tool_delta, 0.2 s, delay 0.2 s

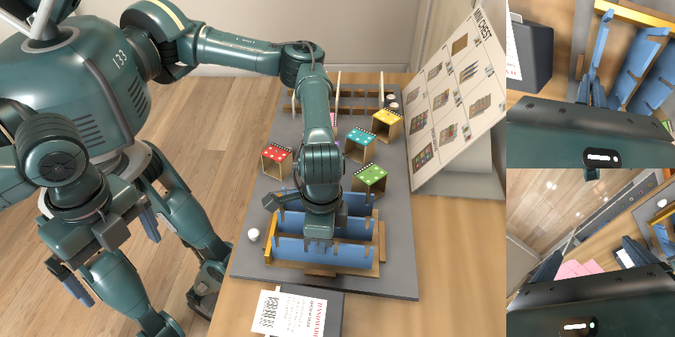R -236 449 312, 0 100 0, 60 0 80, 110. L 56 632 451, 0 100 0, 21 0 98, 5. Base. Camera 706, -8 68 73, 99 11 0

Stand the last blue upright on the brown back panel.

R500500500 L500501501500500500519 B500500500
